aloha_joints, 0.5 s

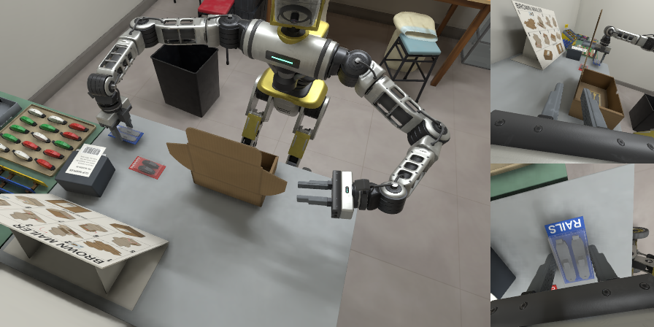R joints 89 65 -88 81 -91 91 -80, 476 -426 837, 0 0 -100, -100 -9 0, 52. L joints 61 66 -56 89 -29 58 -74, 507 220 979, 27 -94 -19, -96 -28 1, 30. Torso joints 287. Base. Camera 898 233 1630, -51 -23 -83, -44 90 2
[1.073, 1.160, -0.976, 1.551, -0.504, 1.019, -1.289, 0.27, 1.558, 1.140, -1.536, 1.415, -1.582, 1.589, -1.388, 0.47, 0.287, 0.000, 0.000, 0.000]

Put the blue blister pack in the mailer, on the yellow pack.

[1.073, 1.160, -0.974, 1.551, -0.503, 1.019, -1.291, 0.27, 1.706, 1.038, -1.460, 1.579, -1.501, 1.796, -1.110, 0.46, 0.286, 0.000, 0.000, 0.000]
